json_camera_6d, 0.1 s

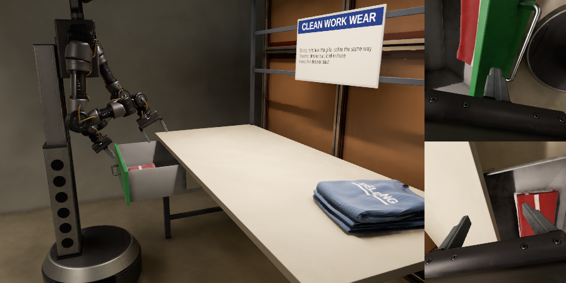R -290 -34 1790, 42 83 37, -84 51 -20, 96. L -586 86 2001, 53 75 39, -77 63 -15, 0. Base. Camera 1340, -1 -97 -24
{"right": {"position": [-0.290, -0.034, 1.790], "rotation": [0.357, 0.221, -0.907, -0.836, 0.509, -0.205], "gripper": 0.096}, "left": {"position": [-0.586, 0.086, 2.001], "rotation": [0.357, 0.221, -0.908, -0.766, 0.626, -0.149], "gripper": 0.000}, "base": [0.000, 0.000, 0.000]}

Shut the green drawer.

{"right": {"position": [-0.290, -0.034, 1.787], "rotation": [0.357, 0.224, -0.907, -0.834, 0.513, -0.202], "gripper": 0.096}, "left": {"position": [-0.586, 0.101, 2.004], "rotation": [0.357, 0.223, -0.907, -0.759, 0.635, -0.142], "gripper": 0.000}, "base": [0.000, 0.000, 0.000]}
